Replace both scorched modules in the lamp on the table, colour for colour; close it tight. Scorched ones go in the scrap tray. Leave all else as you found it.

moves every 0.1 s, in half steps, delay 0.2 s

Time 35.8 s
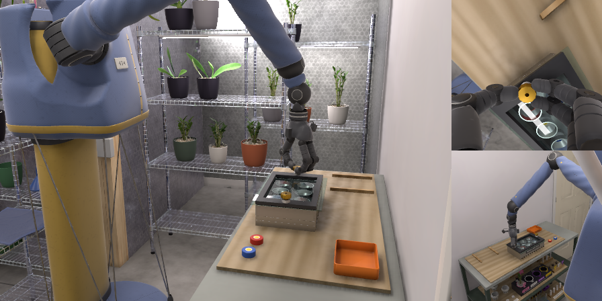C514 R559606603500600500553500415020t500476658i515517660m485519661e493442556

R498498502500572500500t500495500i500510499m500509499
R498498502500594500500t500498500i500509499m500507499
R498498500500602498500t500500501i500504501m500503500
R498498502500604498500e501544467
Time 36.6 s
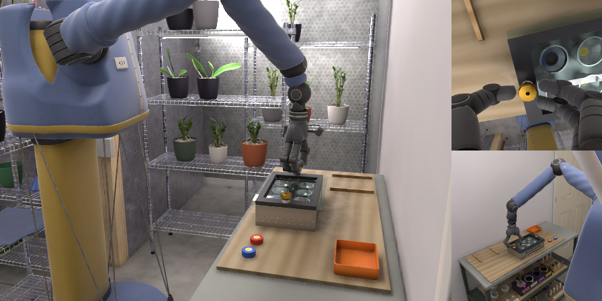C514 R559606603500600500426500433033t500472659i515528660m485527660e492456542

R498496502500600500500
R497498503500598500500
R498498502500598498500e500538484
R498498502498600498500
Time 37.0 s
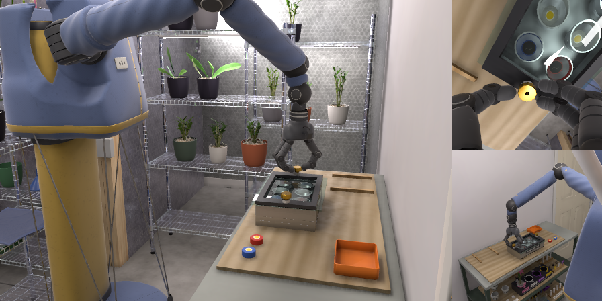C514 R559606603500600501400500493033t500472659i515527660m485527660e491465536

R498496502500598500500
R496498501500598500500e498542484
R498498500500598500500
R498498502500600500500e500532492
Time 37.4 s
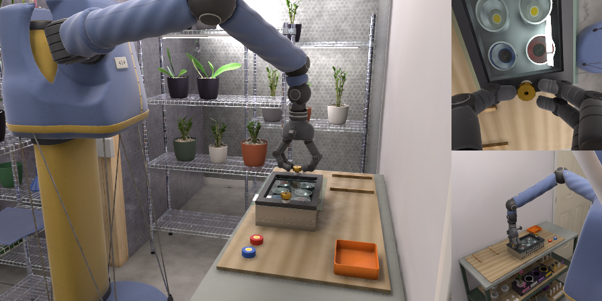C514 R559606602500600500423500564033t500472659i515527660m485527660e490472532

R498498502500598500500
R498496502500596500500
R497498503500596500500
R497498503500594498500e498530492
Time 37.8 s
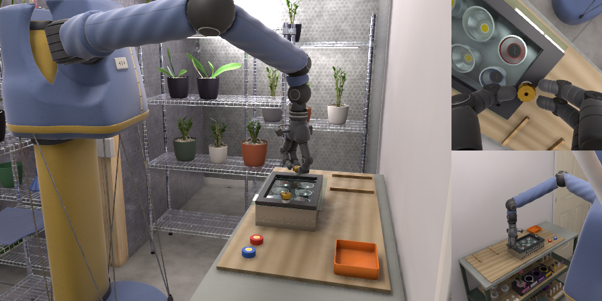C514 R559606602500600501488499599033t500472659i515527660m485527660e490479529

R498498502500594498500
R497496503500594500500
R498498502500594500500e502532500
R498498502500594500500
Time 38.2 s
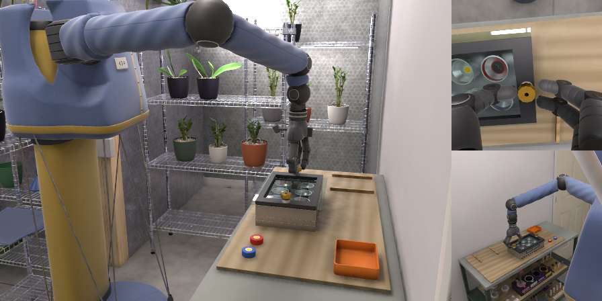C514 R559606602500600500557499582033t500472659i515527660m485527660e489486527

R498498502500594500500e499526496
R498498502500596500500
R499496504500576500500
R498498502500538500500
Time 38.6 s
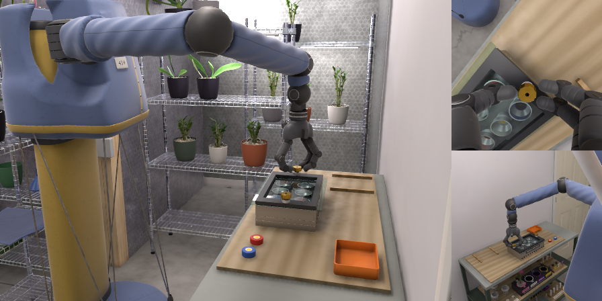C514 R559606603500600500599500517033t500472659i515527660m485527660e489491526

hold
R497498503
hold
hold
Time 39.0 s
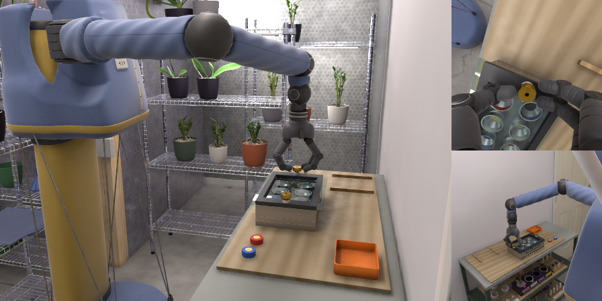C514 R559606603500600501600500507033t500472659i515527660m485527660e489493525

Rt500503500i500496500m500497500
Rt500512500i500488500m500488500
Ri500488500m500488500
Rt500498499i500500499m500501499
Rt500500497i500502498m500501498
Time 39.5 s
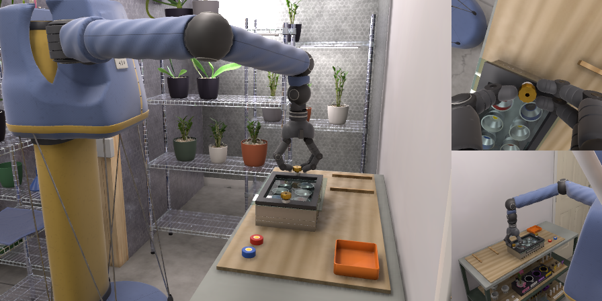C514 R559606603500600500600500507021t500477660i515520661m485521660e488493525

Rt500504495i500499496m500498496
R498496502498496500500t500507496i500496497m500495497
R498496502498464498500
R500496502500426500500t500508497i500494499m500494499e503480505
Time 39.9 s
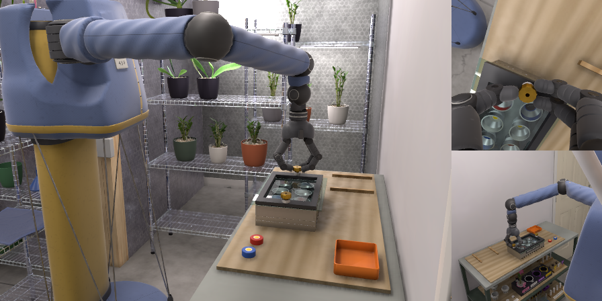C514 R559607603500600500600500508021t500477657i515520658m485521658e489493526

R500494502500408500500
R500494502500404500500m500494499
R500496502500402502500e504474509
R500496502500404502500
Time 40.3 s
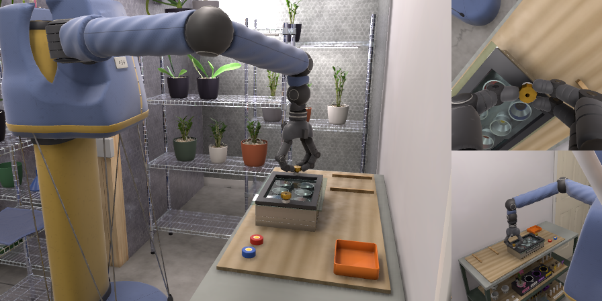C514 R559606602501600500581500559019t500477658i515518658m485520659e489488526

R501496504500406500500
R501496504500404500500e504476509
R501496504500404500500
R499496506500402500500e505470513
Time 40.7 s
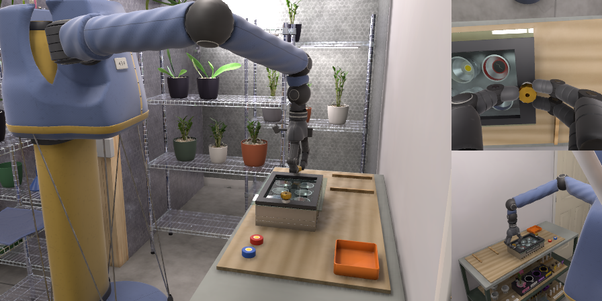C514 R559607602500600500521500598019t500477658i515518659m485520659e489482528

R499496506498402500500
R499496506498404500500
R499496506500404500500e506472517
R499498506500402500500
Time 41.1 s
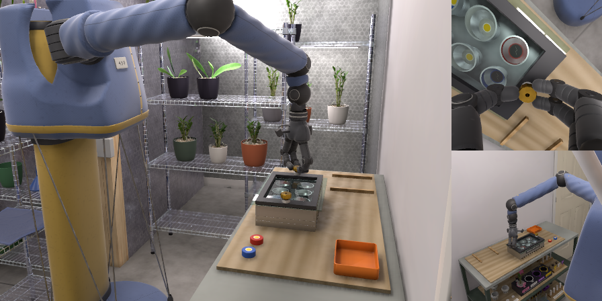C514 R559606602500600500450500587019t500477658i515518659m485520659e490475530

R499496506498402500500
R497496507498400500500e507468523
R497498507500398502500
R497498507500400502500e508470527
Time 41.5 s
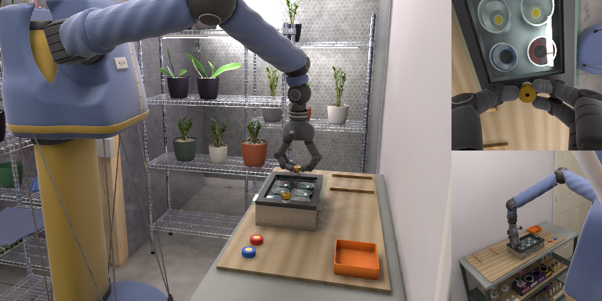C514 R560606602500600500402500520019t500477658i515518659m485520659e491467534

R497496507500398500500
R495496507500398500500e507464529
R495498507500400500500
R495498507500398500500
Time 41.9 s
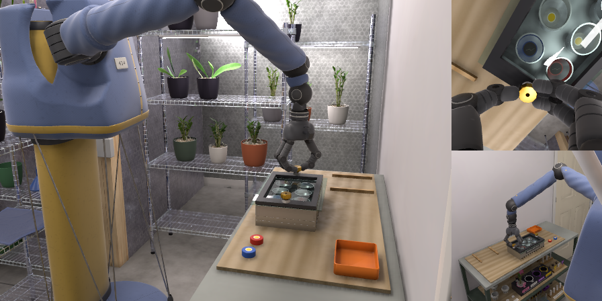C514 R560606602499600500415500447019t500478658i515518659m485520659e492459540

R495496505500400500500e505468532
R495498505500400500500
R495498503500398500500
R497498503500400500500e506468538
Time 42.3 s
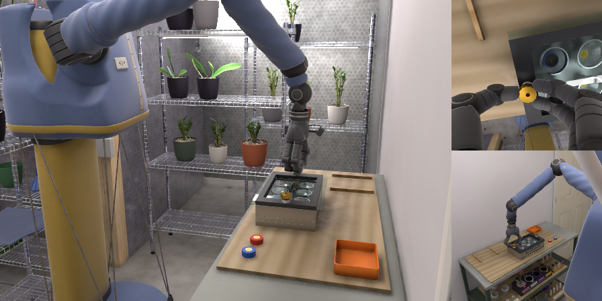C514 R560606603499600500467500406019t500478658i515518659m485520659e493451547

R497498503500396500500
R497498503500404500500
R497498503500444500500
R498498502
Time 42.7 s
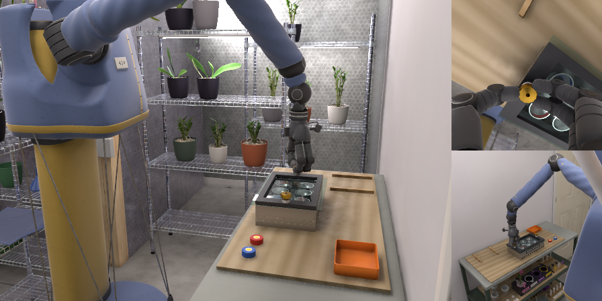C514 R559606603500600500542500409019t500478658i515518659m485520659e493443555

hold
hold
R498496502500502500500t500505498i500497499m500496498
R498496502500504500500t500502500i500499500m500499500e501518485
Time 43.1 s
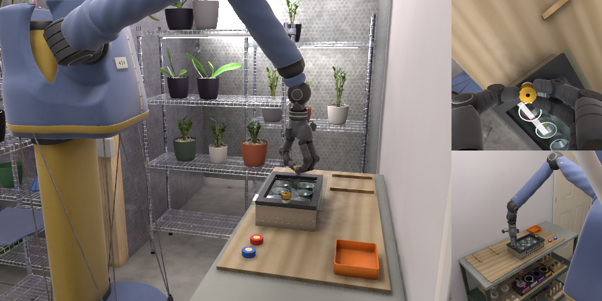C514 R559606603500600500556500417019t500478658i515518659m485520659e494442556

R498496502500504500500t500499500i500501500m500501500
R498496502500508500500t500498500i500502500m500502500
R498498502500524500500t500497500i500504500m500503500
R498498502500544500500t500496500i500506500m500504500
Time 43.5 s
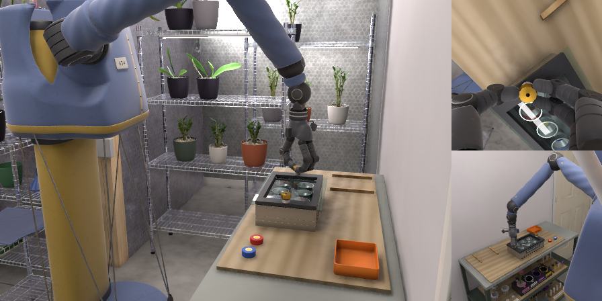C514 R559606603500600500553500415022t500476659i515519659m485522660e493444554

R498498502500572498500t500496500i500506500m500505500
R498496502500594498500m500503500
R498498502500600500500i500502501
R500498500500600500500i500501501e499540469
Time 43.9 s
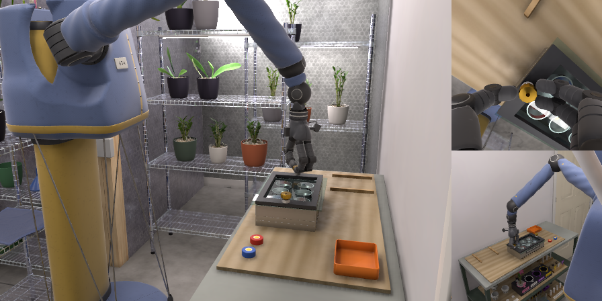C514 R559606603500600500504500400032t500472658i515526659m485527660e493450547

R498498502500600500500
R499496504500598500500
R497498503500598500500
R498498500500598498500e500538480
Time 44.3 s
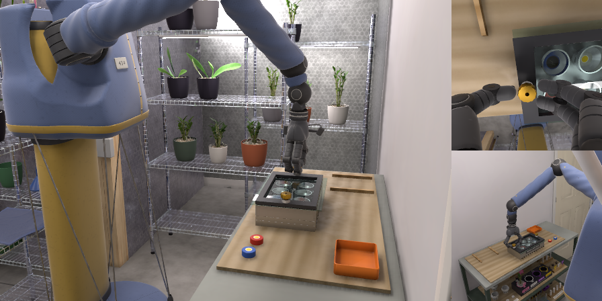C514 R560606603500600500441500419033t500471658i515527660m485527660e492458540

R498498502500598498500
R499496504500598500500
R498498500500598500500
R498498500500600500500e498536484
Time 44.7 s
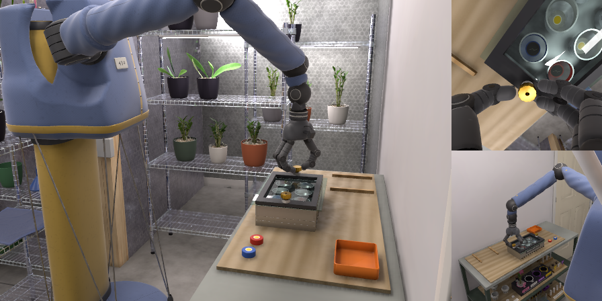C514 R559606603500600501402500482033t500471658i515527660m485527660e491466535

R496498501500598500500
R498496502498598500500
R499498504500600500500
R498498502500600500500e500538490
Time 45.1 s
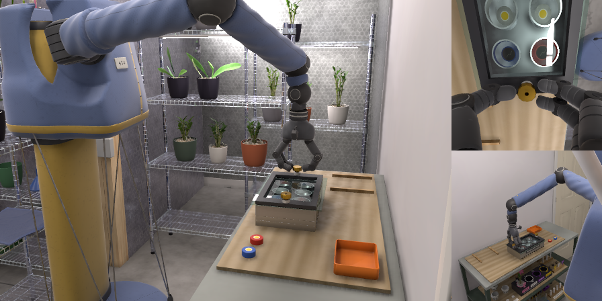C514 R559606602500600500421500562033t500471658i515527660m485527660e490474531

R496498501500598500500
R498498502500596498500e498532490
R497500503500596500500
R499496504500596500500
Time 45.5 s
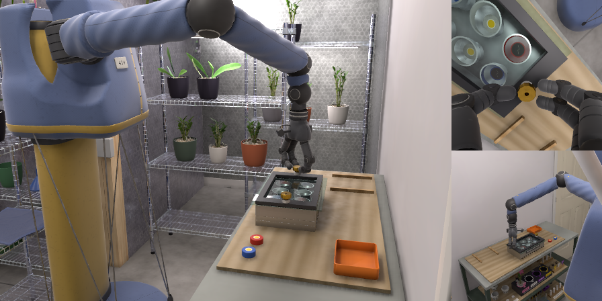C514 R559606602500600500486500599033t500471658i515527660m485527660e489481528

R498498502500594500500e499530494
R498498502500592500500
R497498503500594500500
R497498503498594500500e502526500
